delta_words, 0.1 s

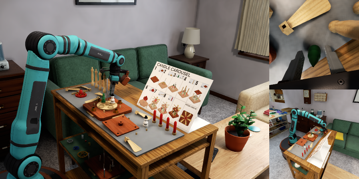R -130 639 1581, -13 99 -4, -23 0 97, 43. Base. Camera 675, 1 36 93, 100 -4 0

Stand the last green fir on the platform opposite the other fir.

R right 0 close 28 B500500500
